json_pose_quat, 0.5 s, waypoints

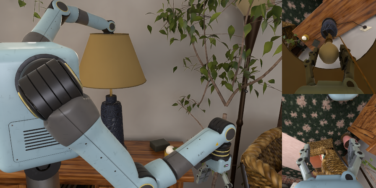R 514 -241 270, -1 0 -100, 0 100 0, 104. L 472 609 583, 4 2 -100, -42 91 0, 63. Camera -44 -745 812, 46 85 -27, 88 -47 1
{"right": {"position": [0.514, -0.241, 0.270], "rotation": [0.007, 0.000, -1.000, 0.002], "gripper": 0.104}, "left": {"position": [0.472, 0.609, 0.583], "rotation": [0.021, -0.213, 0.977, 0.004], "gripper": 0.063}}

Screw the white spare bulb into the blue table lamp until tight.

{"left": {"position": [0.471, 0.609, 0.583], "rotation": [0.020, -0.217, 0.976, 0.004], "gripper": 0.053}}
